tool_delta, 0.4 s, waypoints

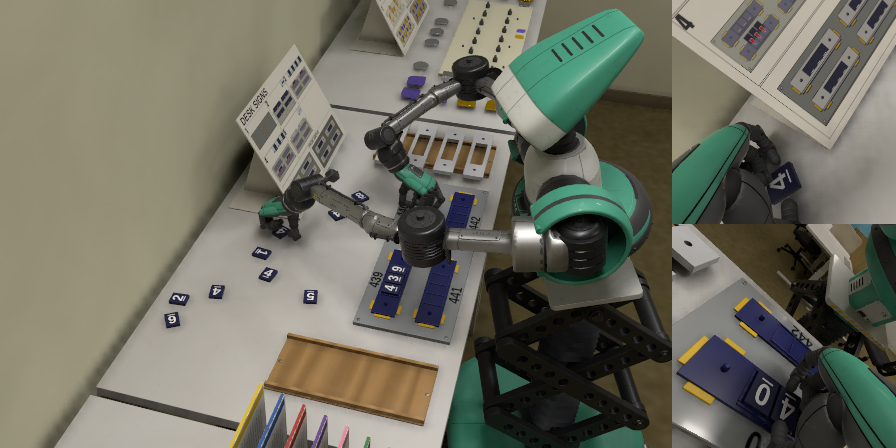R 212 1226 1621, 1 100 -9, 96 -3 -29, 21, tips 16 22 107, 17 70 108, 6 45 63, -10 43 56, -22 42 51. L -129 1244 1550, -1 100 -1, 74 0 -67, 25, tips 16 -19 106, 16 -74 107, 6 -44 74, -10 -40 66, -22 -39 59. Base. Camera 2023, 0 62 79, 100 0 0

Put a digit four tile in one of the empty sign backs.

R500499503506509500485t500508497i501491497m500500500r500499500l500500500 L499500501500500499499m500500500l500500500 B500500500
